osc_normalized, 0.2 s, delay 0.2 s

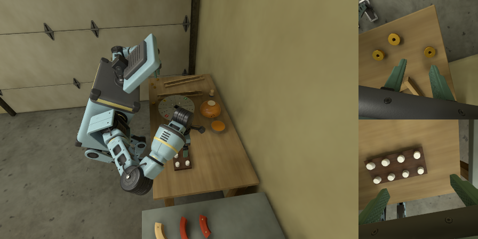R 420 -362 1026, 1 0 -100, 0 -100 0, 110. L 323 509 876, 0 1 -100, 54 84 0, 42. Base. Camera 331 -851 1769, 9 66 -74, 99 -14 0

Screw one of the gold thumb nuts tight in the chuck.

[0.000, 0.000, 0.000, 0.000, 0.000, 0.000, -1.00, -0.001, 0.023, -0.038, 0.002, -0.001, 0.038, 0.24, 0.000, 0.000, 0.000]
